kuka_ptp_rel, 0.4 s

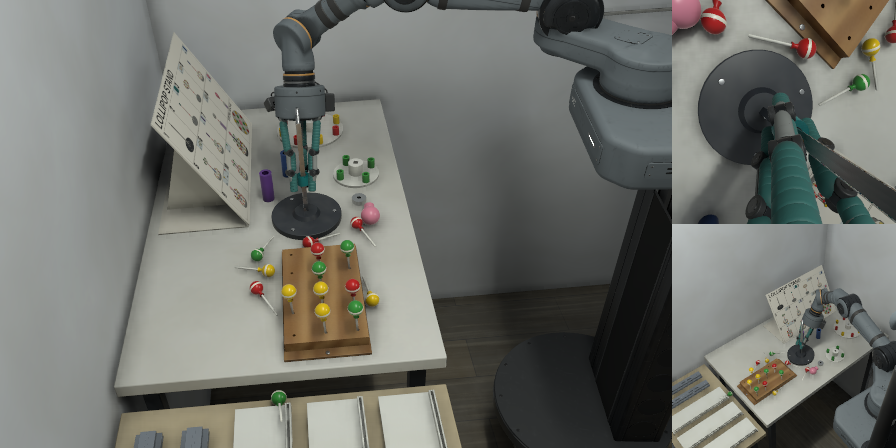R joints 43 -37 75 51 7 71 137, 666 -46 90, 0 40 -92, -3 92 40, 27. Torso joints 849. Base. Camera 512 1086 906, 6 -77 -63, -100 -4 -4

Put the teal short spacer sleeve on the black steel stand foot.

PTP_REL {A1 0.01, A2 -0.12, A3 0.78, A4 0.16, A5 0.64, A6 -1.12, A7 -0.04}
GRIP(22.9)
